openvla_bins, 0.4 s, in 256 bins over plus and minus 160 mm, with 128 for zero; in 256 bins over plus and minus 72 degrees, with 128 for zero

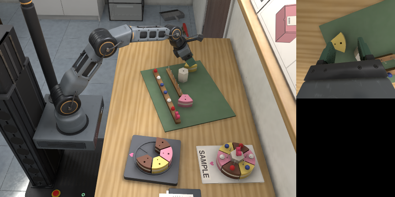R 213 -198 1456, 54 57 62, 11 68 -73, 59. Base. Camera 1002, 0 -70 -72

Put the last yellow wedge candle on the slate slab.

133 118 142 131 124 130 161 128 128 128
